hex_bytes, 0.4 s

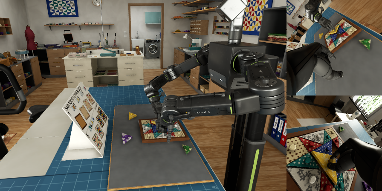R 96 543 1077, 1 100 -1, 41 -2 -91, 5, tips 13 25 104, 14 47 106, 6 38 54, -9 35 49, -18 34 45. L 94 457 756, 0 100 0, 17 0 -99, 24, tips 12 -14 105, 13 -64 105, 5 -37 62, -8 -34 56, -18 -33 50. Base. Camera 597, -1 33 94, 100 2 0

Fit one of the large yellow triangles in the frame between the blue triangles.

7F77FA8827F580A80AFFF800800800800800800800800800800800800800800800800800800800800800B25800800800800800800800800800800800800800800800800800800
